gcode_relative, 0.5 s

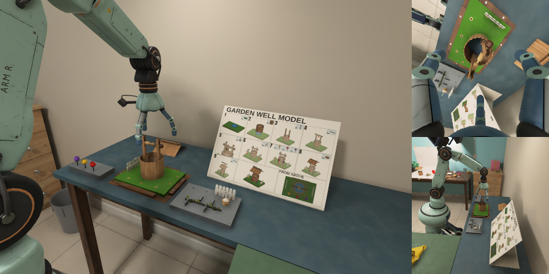R 426 7 186, 2 -3 -100, 100 -2 2, 134, tips 0 -75 148, 65 38 147, -65 37 147. Base. Camera -148 -398 454, 87 31 -37, 35 -94 4

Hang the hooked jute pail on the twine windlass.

G91 G1 X9.5 Y-32.8 Z10.2 A-12.8 B-9.2 C12.4 S97.7
M100 (thumb) 0.0 8.1 -0.2
M100 (index) -15.1 -8.1 -0.1
M100 (middle) 15.0 -9.2 -0.1
